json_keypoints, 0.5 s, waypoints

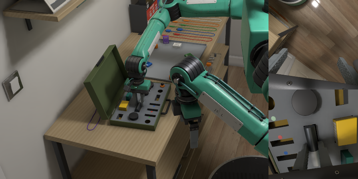R 591 -4 47, 0 1 -100, 99 -15 0, 22. L 342 491 343, -1 0 -100, -30 96 0, 110. Base. Camera 295 1333 1118, 19 -79 -59, -98 -16 -10
{"right": {"points": [591.1, -4.6, 167.3, 570.7, -0.7, 47.3, 611.8, -6.9, 47.3]}, "left": {"points": [342.7, 491.0, 462.9, 322.7, 553.1, 343.0, 361.3, 428.9, 342.7]}, "base": [0.0, 0.0, 0.000]}

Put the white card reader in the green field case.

{"right": {"points": [589.5, -11.2, 180.4, 565.0, -6.7, 60.4, 614.3, -14.1, 60.4]}, "left": {"points": [342.6, 490.9, 462.9, 322.7, 553.2, 343.1, 361.3, 429.0, 342.7]}, "base": [-0.1, 0.0, 0.000]}
